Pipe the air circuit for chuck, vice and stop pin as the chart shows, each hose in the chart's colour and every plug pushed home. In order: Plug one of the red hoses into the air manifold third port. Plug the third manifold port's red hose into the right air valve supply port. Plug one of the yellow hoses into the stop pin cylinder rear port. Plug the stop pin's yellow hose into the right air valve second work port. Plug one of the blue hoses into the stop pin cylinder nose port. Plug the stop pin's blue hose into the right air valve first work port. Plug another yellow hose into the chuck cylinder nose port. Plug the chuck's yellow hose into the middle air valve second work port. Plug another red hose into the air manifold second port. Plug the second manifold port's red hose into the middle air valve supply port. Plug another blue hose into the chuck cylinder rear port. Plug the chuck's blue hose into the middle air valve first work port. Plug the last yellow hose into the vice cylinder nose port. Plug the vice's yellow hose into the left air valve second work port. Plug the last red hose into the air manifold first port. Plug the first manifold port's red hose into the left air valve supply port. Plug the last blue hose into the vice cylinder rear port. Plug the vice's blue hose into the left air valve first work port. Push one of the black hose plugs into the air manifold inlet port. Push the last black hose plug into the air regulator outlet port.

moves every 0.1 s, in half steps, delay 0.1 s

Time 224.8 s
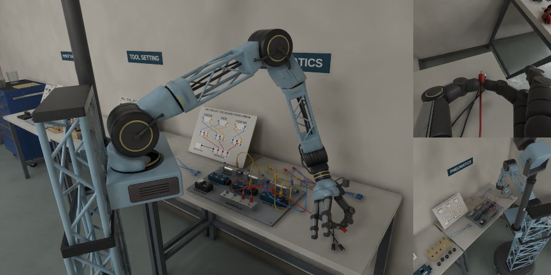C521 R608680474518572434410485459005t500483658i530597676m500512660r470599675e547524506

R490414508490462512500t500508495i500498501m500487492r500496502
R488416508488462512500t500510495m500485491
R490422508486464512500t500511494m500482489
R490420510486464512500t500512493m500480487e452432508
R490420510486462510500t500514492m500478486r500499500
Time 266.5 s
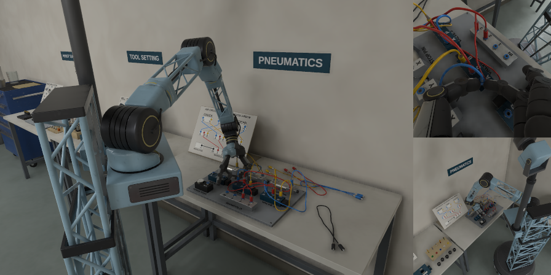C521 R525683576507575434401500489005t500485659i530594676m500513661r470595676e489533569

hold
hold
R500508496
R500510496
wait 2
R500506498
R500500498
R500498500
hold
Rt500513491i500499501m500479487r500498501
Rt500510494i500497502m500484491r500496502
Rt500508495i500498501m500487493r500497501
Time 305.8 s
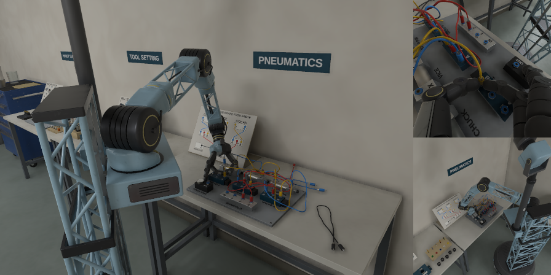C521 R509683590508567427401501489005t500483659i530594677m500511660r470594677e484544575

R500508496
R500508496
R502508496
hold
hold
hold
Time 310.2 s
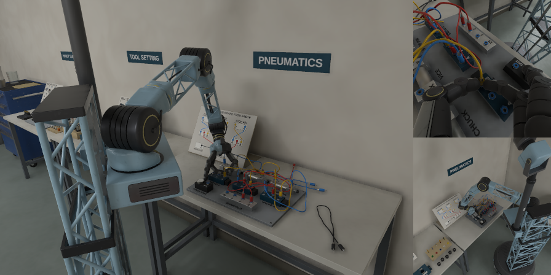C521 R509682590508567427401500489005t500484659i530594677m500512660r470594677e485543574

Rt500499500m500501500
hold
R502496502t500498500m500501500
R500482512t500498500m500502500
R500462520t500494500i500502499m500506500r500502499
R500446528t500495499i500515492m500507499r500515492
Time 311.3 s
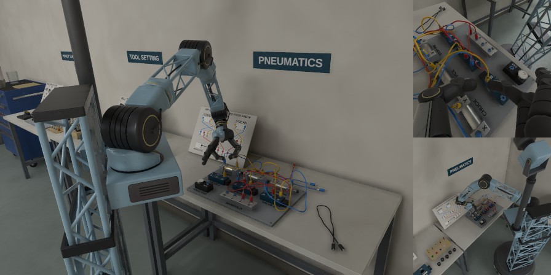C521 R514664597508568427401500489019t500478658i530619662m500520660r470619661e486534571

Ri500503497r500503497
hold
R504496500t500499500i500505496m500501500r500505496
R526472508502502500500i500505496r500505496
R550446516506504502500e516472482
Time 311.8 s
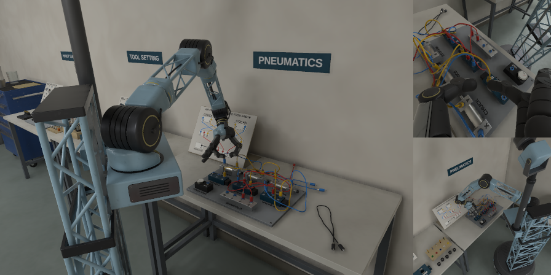C521 R515663598508567427401500489019t500478658i530621661m500520660r470621660e486533571

R570428520518508504500i500503497
R574430522530510504500i500501499
R584446524538514504500
R592466526540514504500
R598484528540514504500
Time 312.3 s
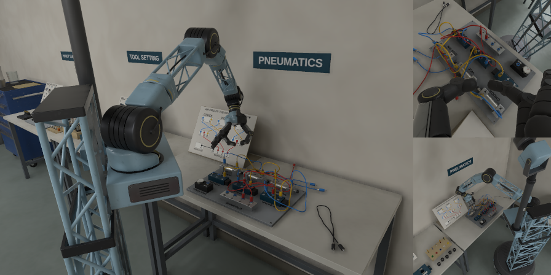C521 R533649604500582442400499498020t500477658i530625657m500521660r470624657e498520559

R598490530540514504500
R598494528540514502500
R598494530540514502500
R598496530540514500500
R598500530542514500500
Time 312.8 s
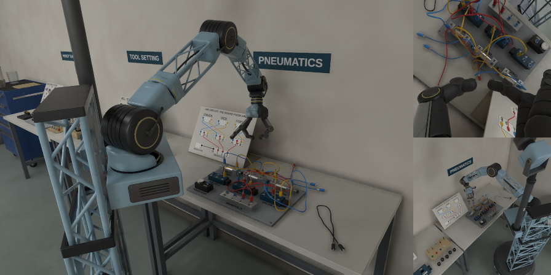C521 R558647612493596472401496509020t500477658i530625657m500521660r470625657e513518547

R598502528542514498500e556500448
R596506528542514498500e556506450
R596510528542514498500e556512450
R596516528542514496500e560520448
R594526528542514494500
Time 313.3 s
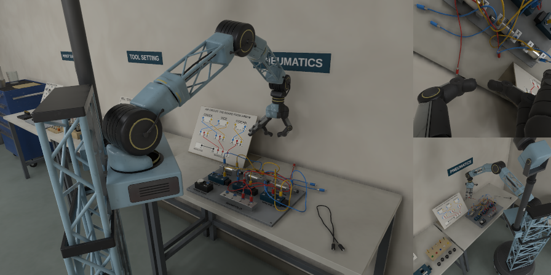C521 R582648620493600507402492520020t500477658i530625657m500521660r470625657e528521535

R588538528542514494500
R576554524542514494500
R560574518542514492500
R540592510542514492500
R524600506540514490500
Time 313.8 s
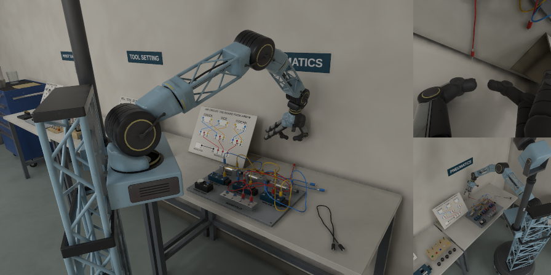C521 R602660627502592539405489529020t500477658i530625657m500521660r470625657e543534522

R512602502536512492500
R506592502530510492500
R502560500520506496500
R498526500
hold
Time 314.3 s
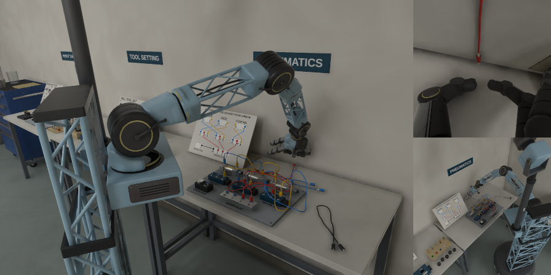C521 R606679628511580559407487534020t500477658i530625657m500521660r470625657e553549511

hold
hold
hold
hold
R496500502
hold
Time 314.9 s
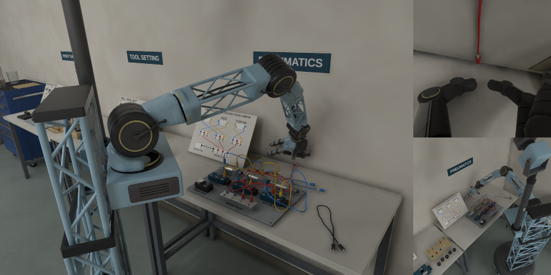C521 R605680628511580559407487534020t500477658i530625657m500521660r470625657e553549510

hold
hold
R502518496
R502536494500502500500
R502550492
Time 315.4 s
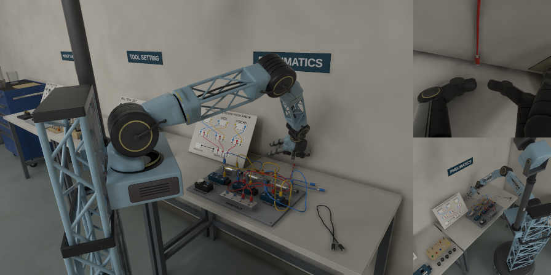C521 R605682627511580559407487534020t500477658i530625657m500521660r470625657e554552511

R502546494
R500542494
R502536496
R500528498
R500520500
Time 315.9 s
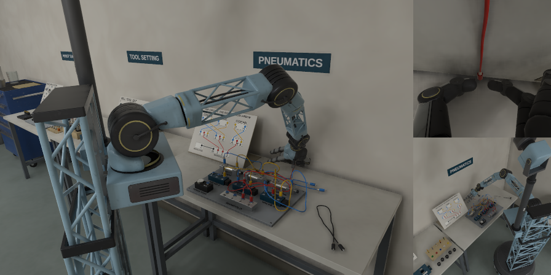C521 R606693626511580559407487535020t500477658i530625657m500521660r470625657e555560511

R500512500
R500508500
hold
hold
hold
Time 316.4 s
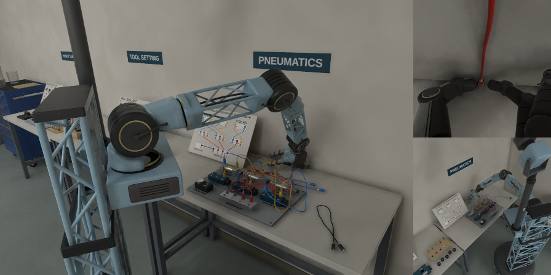C521 R605695626511580559407487535020t500477658i530625657m500521660r470625657e555562511

hold
hold
hold
R502500498
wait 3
R500502500
R500504500
hold
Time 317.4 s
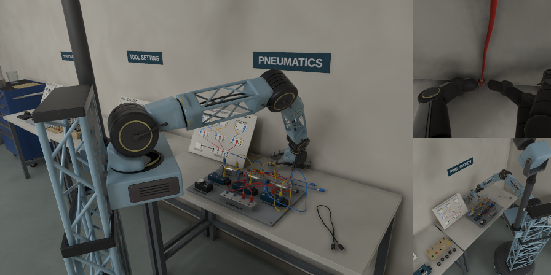C521 R606695626511580559407487535020t500477657i530625657m500521660r470625657e555563511

hold
R498502500t500503501m500496500
Rt500504501m500495500
Rm500495500
Rt500504500m500495500
Rt500503500m500495500
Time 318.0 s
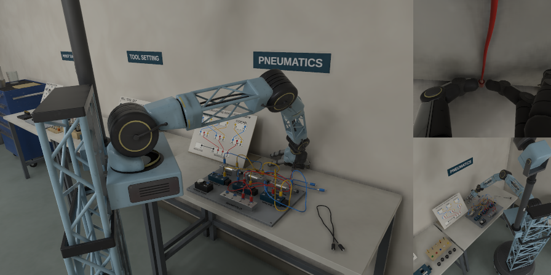C521 R606696626511580559407487535011t500481658i530625657m500516660r470625657e555563511

Rt500503500m500495500
Rt500503500m500495500
R500502500t500499500m500499499
Rt500502499i500498502m500495497r500499501
Ri500496503r500497502
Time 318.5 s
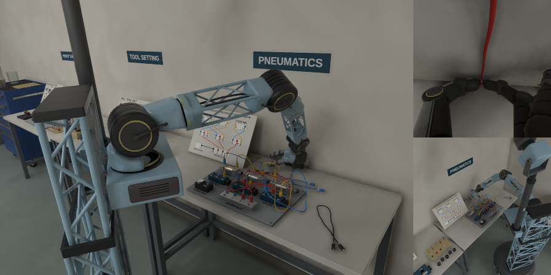C521 R606696626511580559407487535006t500483658i530625657m500512660r470624657e555563511

R500498500t500503499m500494498r500497503
R500492500i500497503m500493497r500497503
R500484500t500504498i500495504r500494505
R500474500t500505498i500493506m500492496r500496504
R500466500t500506497i500493505m500491495r500495504
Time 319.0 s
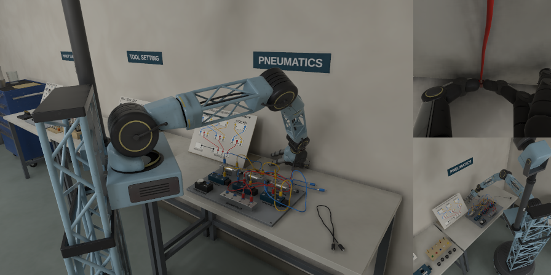C521 R606693626511580559407487535005t500483658i530617663m500512661r470617664e555560510

R500460500i500493505r500497502
R500448500t500507496i500494504m500489494r500496503
R500438498i500492505r500494504e488440502
R500448498t500508496i500492505m500488494r500493505e490452504
R500472500i500492505m500488493r500494504e494474500
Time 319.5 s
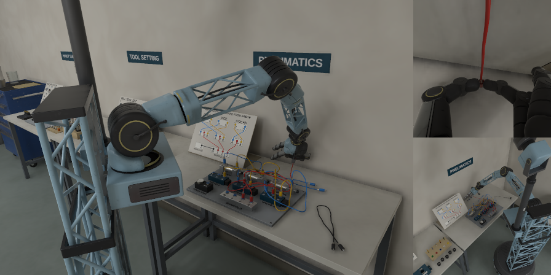C521 R606680626512580559407487535005t500483658i530607670m500512661r470610668e553549510

R500496500498500500500i500493504r500494504e500498500
Re500502502
hold
Ri500497501
hold
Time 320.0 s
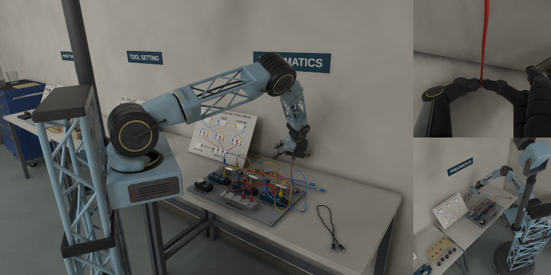C521 R606680626512580559407488535005t500483658i530599674m500512661r470605672e553548510

R510492480502502500500i500497501r500499500
R526480448502504500500i500497501
R544470422502510500500t500508495i500497501m500486492r500499500
R550466416504516498500r500496502
R546474422506526498500m500488493r500495502
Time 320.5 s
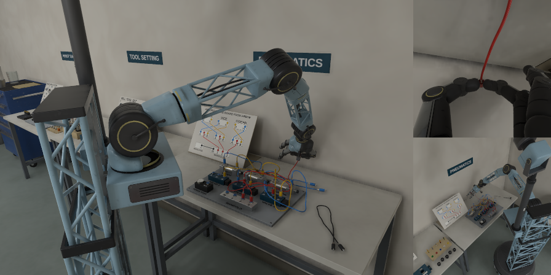C521 R613675613516579559410488541005t500483658i530595676m500512661r470603673e556543499

R542480426506534498500r500495502
R538482434506540498500t500509494m500485491r500496502
R534484444506540498500t500511494m500483490r500496502
R530490452504542496500t500512493m500481488
R528492456504542496500t500514491m500479486e478464530
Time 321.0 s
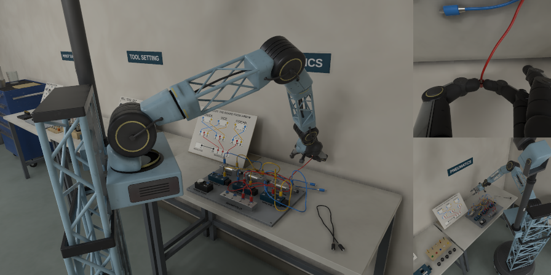C521 R623671597536575555427486567005t500483658i530595676m500512661r470596676e554532495

R524492462504542496500t500515490m500476484e476468538
R528494458502542498500m500476483e472470544
R532494454500542498500t500516490m500475483
R538492446500542498500
R542490442500542498500
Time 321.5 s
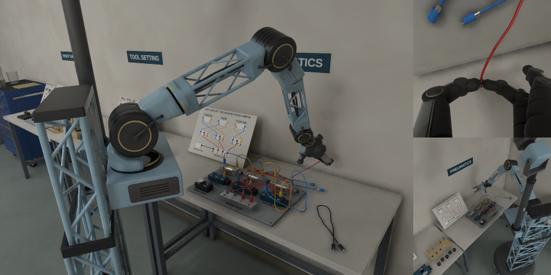C521 R630669586555573540456485588005t500484658i530595676m500512661r470595676e548526504

R546490436498542498500
R548490436498542498500e464486562
R548490432498542498500e464492562
R552490426498542500500e464498564
R554488426498540500500e462504568
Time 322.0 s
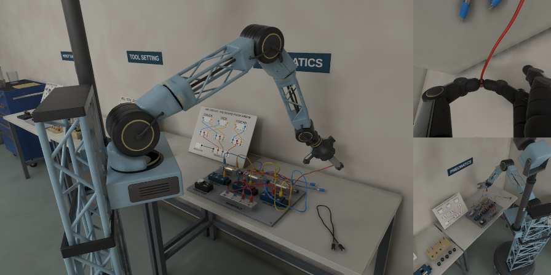C521 R643667568566573519489485598005t500484659i530595676m500512661r470595677e541523516

R554486430498538500500e464510566
R550488432498532500500e468516562
R548488434498528500500e476518550
R550486434498526500500e502516510
R554486432498524500500e530510462
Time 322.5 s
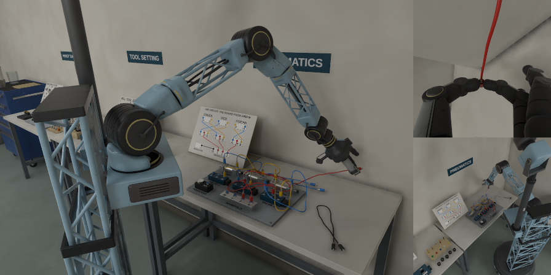C521 R655664550568574500516485597005t500484659i530595676m500512661r470595677e537526526

R560486426498522500500e544508436
R562486424500522500500t500513492i500499501m500480487r500498500
R560484428500518500500t500509494i500496502m500485491r500496501
R560484428500516500500t500508495i500497501m500487493r500498501
R564484426500514500500i500499500
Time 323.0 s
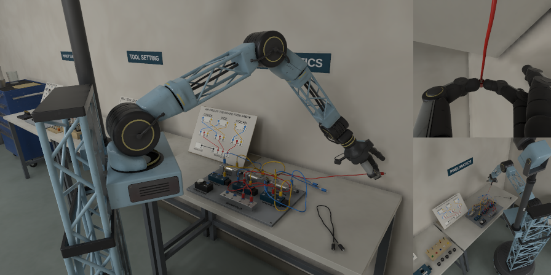C521 R670660531567574488533486593005t500484659i530592677m500512661r470592677e547528510

R558484432500512500500i500502499r500502499
R536490458500508500500
hold
R500498502t500509495m500486492
Rt500508495m500487493r500501500
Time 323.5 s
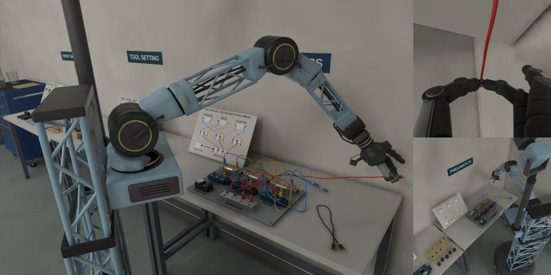C521 R678658522565574484539486591005t500484659i530593677m500512661r470594676e552531502

hold
hold
hold
R518498490502498494500
R536494480504498490500e502514508
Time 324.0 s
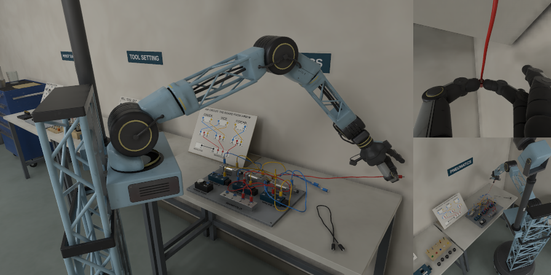C521 R679658522566573484538485591005t500484659i530594677m500512661r470594676e552531502

R546492474504498488500t500509495i500501500m500486492e502518508
R546490476506498488500t500508495m500487493e502516506
R546488476506498488500e502518510
R548488474504498488500t500509494m500486492
R548490474504498486500t500511493m500484490
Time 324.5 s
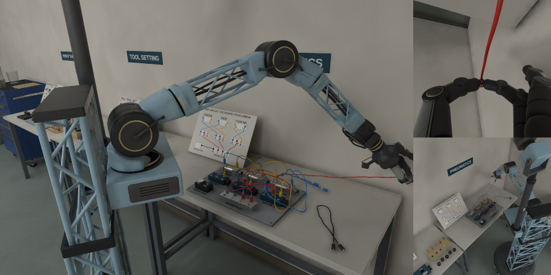C521 R691656515573567488535477591005t500484658i530595676m500512661r470594676e553536503

R548490474504498486500t500510494i500499500m500484491r500499500
R546490476506498486500t500509495m500486492
R546490476506498488500t500511493m500483490
R546490478504498488500t500512492i500501500m500481488r500501500
R544490478504498488500t500511493i500501500m500482489
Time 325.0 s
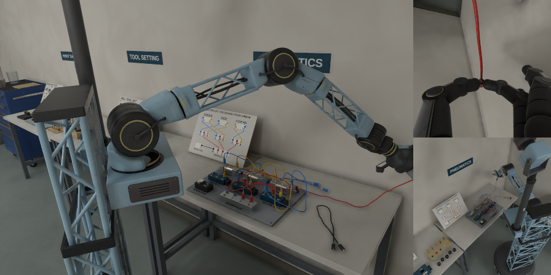C521 R703653509580559492531470590005t500484658i530594677m500512661r470594676e554543505

R530496486502498490500t500512492m500481488
R514496492t500513492m500479487
Rt500515490m500477485
Rt500512493i500498500m500481489r500498500
Rt500509495i500497501m500487493r500497501
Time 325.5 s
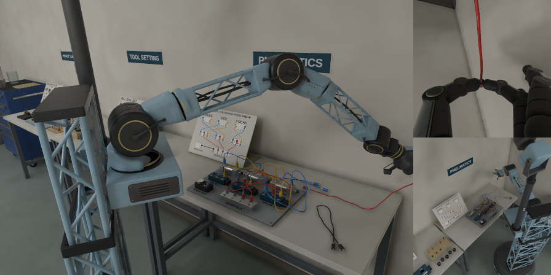C521 R706653507583556493529468590005t500484659i530594677m500512661r470594677e556545500

R498496502t500508495i500498500r500499500
R478470512502492504500i500501500
R452440524502484510500r500501500
R428418530502480514500t500509494m500486492r500502500
R416424536502478518500t500511493i500501500m500484490
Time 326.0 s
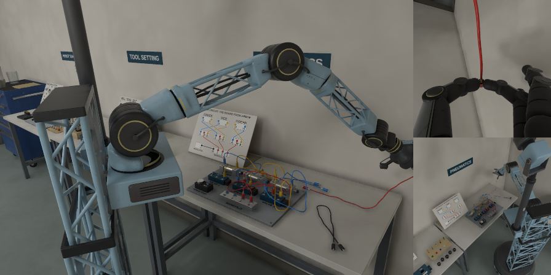C521 R698643511580560500523469592005t500484659i530594677m500512661r470594677e553530495

R416428542502476518500t500512492m500481488
R416430540500474520500t500514491m500479486
R414428542500474520500t500515490m500477485r500500499
R414430550498474520500t500516489m500475483
R414432550498474520500e436424532
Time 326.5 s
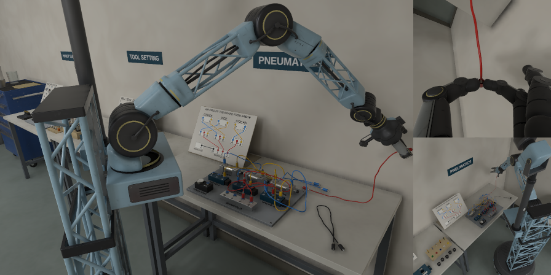C521 R677625523569570516507471595005t500484659i530595677m500512661r470594676e541504491

R416434548498474520500e434430536
R416432550498474520500e434436534
R418430552496474520500e436442534
R420426552494474520500
R424422552494474518500
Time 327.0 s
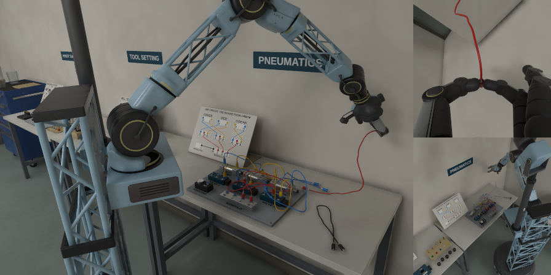C521 R656608536553580528489474596005t500484659i530595677m500512661r470595676e525488498

R428418552494476518500
R434416550494476518500
R438410550492476518500
R442404546492474516500e456474514
R446398540492476516500e462476510
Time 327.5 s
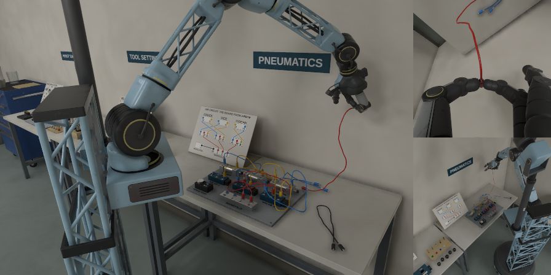C521 R639587549535588533472477593005t500484659i530595677m500512661r470595676e512478502

R452396534492476516500e470480504
R466388524490476516500
R478386516490476514500
R488390506492478514500
R490402498492480512500
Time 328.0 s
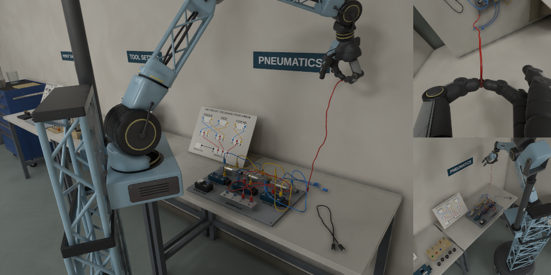C521 R631560554519593531456480588004t500484659i530595677m500511661r470595676e508475501

R490412484492482512500
R486418474492482510500
R480428460492482510500
R474440448492482510500e500494484
R470458440492484510500e494490484
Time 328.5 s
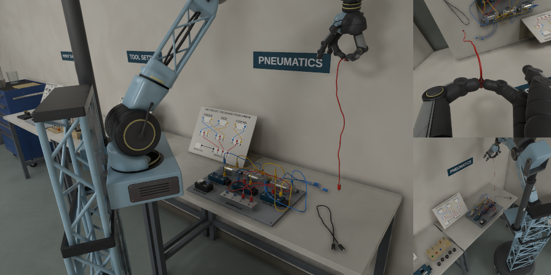C521 R626541546507596526444482581004t500484659i530595677m500511661r470595676e510475497

R468472438492484508500
R468484438492484508500
R468492436492484508500
R468500436492486508500
R468506438492486508500
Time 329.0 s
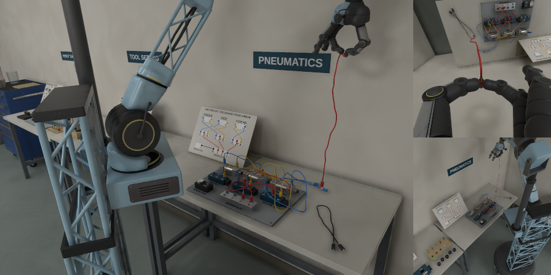C521 R618537531498598520435483574004t500484659i530595677m500511661r470595676e506470492

R468514438490484506500
R468524436490484506500
R468544440488482508500
R470564446488482508500
R476590462486478508500e506508512
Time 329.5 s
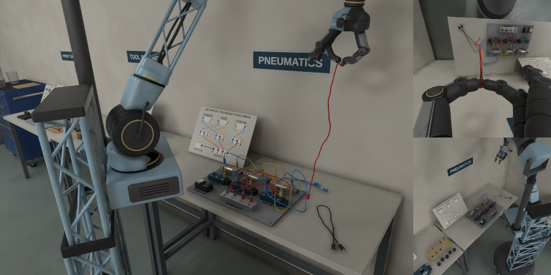C521 R610546515491599511425485565004t500484659i530595677m500511661r470595676e503467488

R482606480484478508500
R486616498484476508500
R490618508484476506500
R486618510484476504500
R482610514484478504500
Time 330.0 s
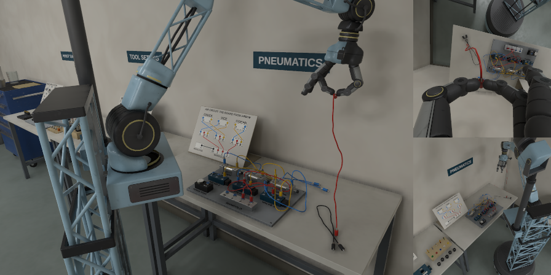C521 R606575513484599496414488550004t500484659i530595677m500511661r470595676e508473494

R484574512490486502500e510518532
R494530504496494500500
hold
Rt500514490i500499500m500480487r500499501
Rt500511493i500497501m500485491r500496502
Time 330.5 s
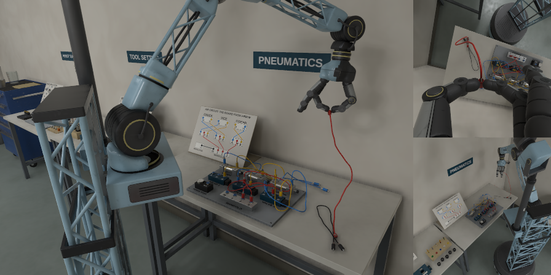C521 R604584514483598490411489545004t500484659i530594677m500511661r470595676e510475498

Rt500509494m500488493r500497502
R500500500i500499500r500499501
R492516502498496500500i500501499r500501499
R476554506492488502500
R454586512488482502500
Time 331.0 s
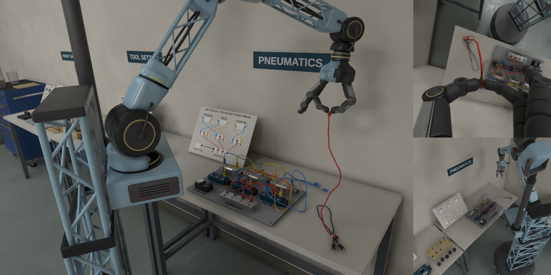C521 R602588515483598488410490542004t500484659i530593677m500511661r470593677e510476499

R434596516484478502500i500502500m500487493r500502499
R418584522484476502500t500511493m500485491
R408572526484476502500t500512492i500501500m500482489
R404566530484476500500t500514491m500480487e460496546
R402562534484478500500t500515490m500477485e456496550
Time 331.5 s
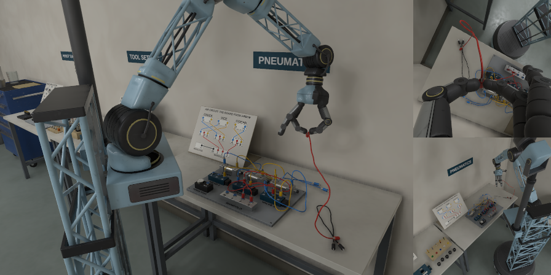C521 R582609520486595472403493525004t500484658i530595677m500512662r470594676e504476509

R400558536484478500500t500516489m500475483e454498552
R398554536484476500500e454500550
R398554536484476500500e454504552
R398554538484476498500e452508554
R398556538484476498500e452514558
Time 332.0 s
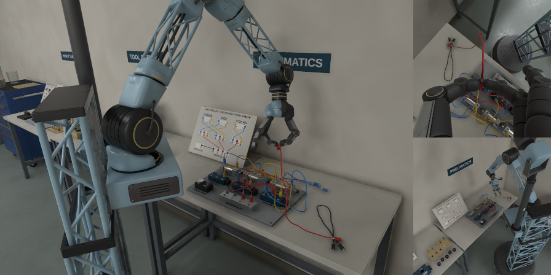C521 R557624529494590457400496505004t500484658i530595676m500512662r470594676e492476522

R400560536484476498500t500514491i500499500m500478485r500499501e452520564
R402564534484476498500t500510494i500496501m500483490r500497502e452528570
R406570534484476496500t500508495i500497501m500487492e450536576
R412576534484476496500i500499500r500499500e450548582
R422584534486476494500i500502500r500501499e452560588
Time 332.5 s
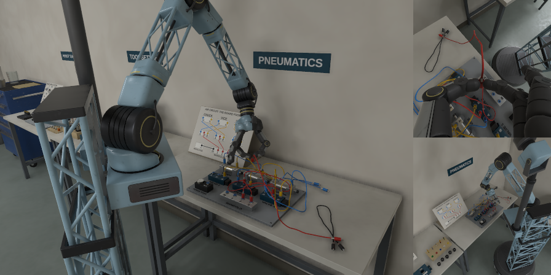C521 R533640538507583445401498484004t500484658i530592677m500512662r470592678e480484540

R434594532486476494500e454574592
R448604526486476494500i500502499m500486492r500502499e456588596
R460606518488478494500t500510494m500484490e460596590
R474600512492484496500t500512493m500481488e468592574
R484586508496488496500t500513492m500479486r500501500e480578556
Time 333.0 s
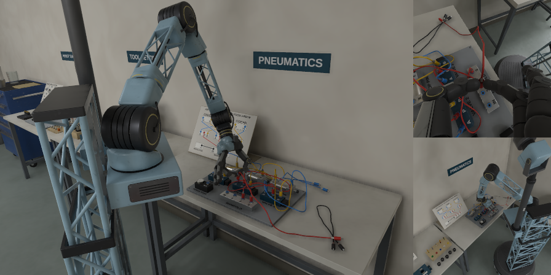C521 R521666544522575438406500467004t500484658i530594676m500512662r470594676e470506563

R492568504498494498500t500514491m500477484e492562538
R496548502t500516490m500475482e500540524
Rt500515490m500476483e502520510
R500506500t500512492i500499501m500480486r500499500
hold
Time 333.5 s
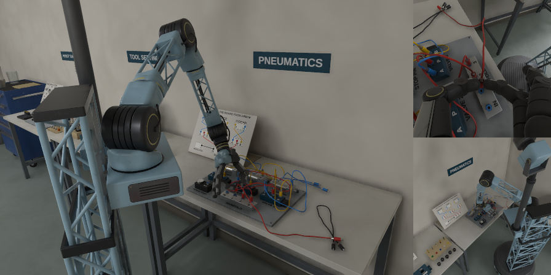C521 R520676544524574438407500464004t500484658i530594676m500512662r470594676e469516569

Rt500509495i500498501m500485491r500497501
Rt500508495i500499500m500487492r500499501
R498504500
R496510504i500501499r500501500
R496514506
